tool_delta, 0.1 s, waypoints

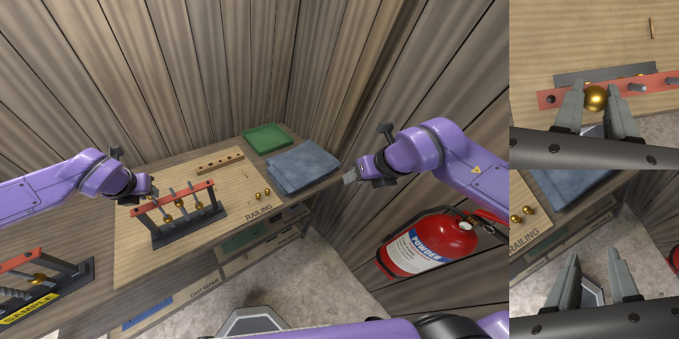R 285 368 318, -4 90 43, 100 0 8, 32. L -321 423 306, -8 90 42, 98 0 19, 26. Base. Head -5 46. Camera 683, 0 72 70, 100 0 0

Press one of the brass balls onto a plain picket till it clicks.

R500501500500500501500 L496500513500499500474 B500500500 E496500
